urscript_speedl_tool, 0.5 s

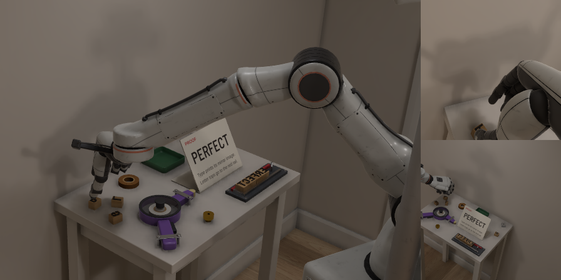R -233 915 1507, -30 94 18, -9 -22 97, 35, tips 22 27 176, 22 106 178, 9 62 105, -14 58 94, -30 56 84. Camera 993, 3 46 89, 100 -6 0

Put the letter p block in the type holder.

speedl(in_tool([-0.003, -0.006, 0.010, 0.06, -0.24, 0.82]), a=5)
rq_move(189)
set_thumb([0.000, 0.000, 0.000])
set_index([0.000, 0.000, 0.000])
set_middle([0.000, 0.000, 0.000])
set_ring([0.000, 0.000, 0.000])
set_little([0.000, 0.000, 0.000])
